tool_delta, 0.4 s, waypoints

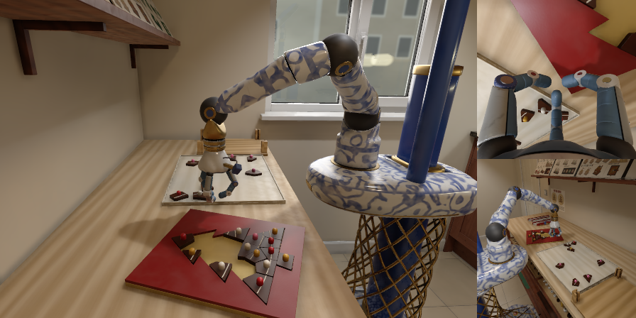R -61 371 740, 1 100 -1, -97 0 -24, 20, tips 0 -18 132, 16 9 132, -15 9 132. Base. Camera 435, 1 32 95, 100 -2 0

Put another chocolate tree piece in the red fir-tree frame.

R443512499500500438499t500500500i500500500m500500500 B500500500
